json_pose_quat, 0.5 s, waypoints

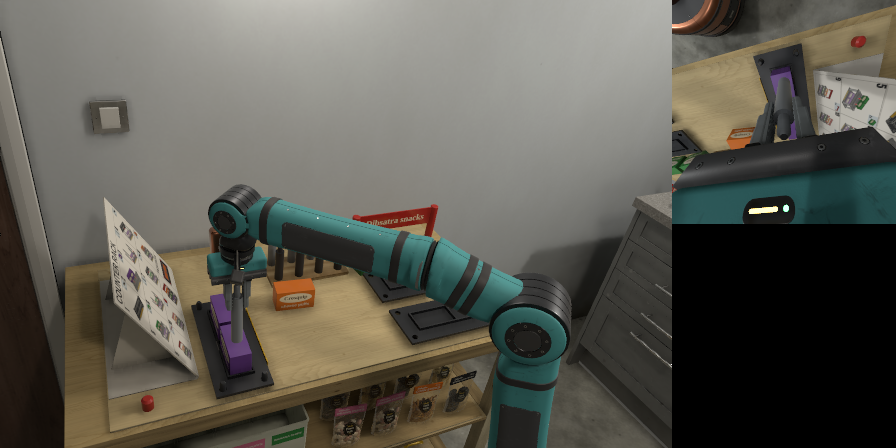R 454 514 233, 1 0 -100, -12 99 0, 24. Camera -411 613 985, 80 -28 -53, -26 -96 10
{"arm": {"position": [0.454, 0.514, 0.233], "rotation": [0.003, -0.062, 0.998, -0.001], "gripper": 0.024}}

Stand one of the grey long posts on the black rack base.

{"arm": {"position": [0.409, 0.549, 0.167], "rotation": [0.000, -0.062, 0.998, 0.001], "gripper": 0.017}}
